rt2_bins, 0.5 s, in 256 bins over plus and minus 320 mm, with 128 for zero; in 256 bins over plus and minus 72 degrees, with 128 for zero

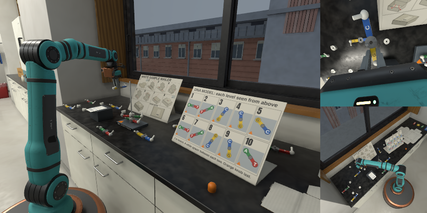R 611 405 991, 17 5 -98, 24 -97 0, 15. Base. Camera 57 -864 1231, 58 76 -28, 80 -60 -1

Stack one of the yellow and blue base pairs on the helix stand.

0 114 79 149 128 128 110 234 128 128 128
